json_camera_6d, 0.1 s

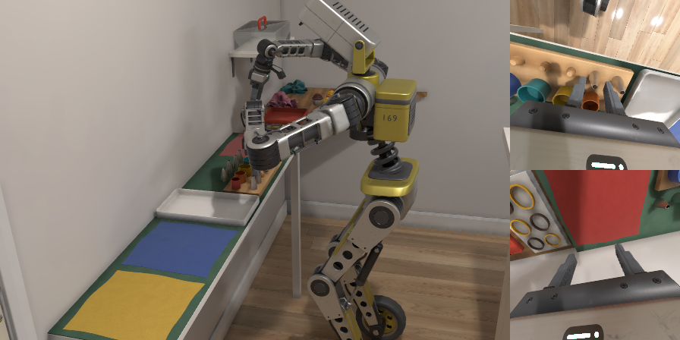R 2 -277 2309, -21 86 46, -28 40 -87, 71. L 8 -1 1961, 4 91 41, -29 40 -87, 33. Base. Camera 856, -4 -91 -40
{"right": {"position": [0.002, -0.277, 2.309], "rotation": [0.935, 0.317, -0.160, -0.284, 0.398, -0.872], "gripper": 0.071}, "left": {"position": [0.008, -0.001, 1.961], "rotation": [0.957, 0.077, -0.279, -0.286, 0.400, -0.871], "gripper": 0.033}, "base": [0.000, 0.000, 0.000]}

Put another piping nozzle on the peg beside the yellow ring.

{"right": {"position": [0.001, -0.277, 2.309], "rotation": [0.935, 0.316, -0.162, -0.286, 0.399, -0.871], "gripper": 0.071}, "left": {"position": [-0.006, -0.022, 1.961], "rotation": [0.958, 0.076, -0.278, -0.284, 0.400, -0.871], "gripper": 0.033}, "base": [0.000, 0.000, 0.000]}
